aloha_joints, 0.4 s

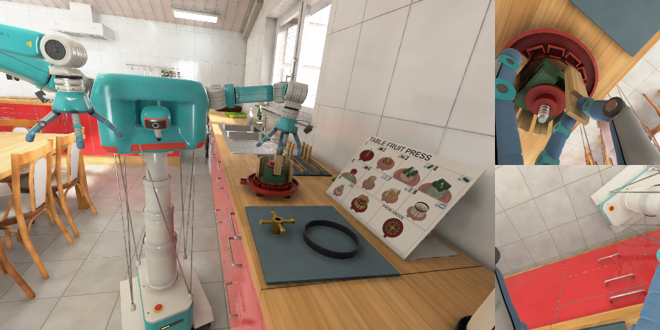R joints 105 74 -88 122 111 -82 -30, 372 -240 245, 1 0 -100, -13 99 0, 126, tips 0 -95 108, 95 0 109, 0 95 109, -93 0 110. L joints 73 81 -65 99 -74 90 6, 438 378 199, -8 -12 -99, 88 -48 -1, 2, tips 0 8 122, 76 0 121, 0 -7 122, -84 0 118. Torso joints 532. Base. Camera 1104 -155 416, -81 48 -32, 49 87 8
[1.278, 1.409, -1.138, 1.731, -1.288, 1.578, 0.111, 0.02, 0.000, 0.008, 0.122, 0.076, 0.000, 0.121, 0.000, -0.007, 0.122, -0.084, 0.000, 0.118, 1.831, 1.286, -1.534, 2.128, 1.935, -1.426, -0.532, 1.00, 0.000, -0.095, 0.108, 0.095, 0.000, 0.109, 0.000, 0.095, 0.109, -0.093, 0.000, 0.110, 0.532, 0.000, 0.000, 0.000]

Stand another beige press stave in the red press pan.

[1.198, 1.391, -1.163, 1.749, -1.344, 1.486, 0.105, 0.00, 0.000, -0.007, 0.113, 0.075, 0.000, 0.122, 0.000, 0.014, 0.106, -0.085, 0.000, 0.118, 1.831, 1.286, -1.534, 2.129, 1.935, -1.426, -0.532, 1.00, 0.000, -0.095, 0.108, 0.095, 0.000, 0.108, 0.000, 0.095, 0.109, -0.095, 0.000, 0.108, 0.532, 0.000, 0.000, 0.000]
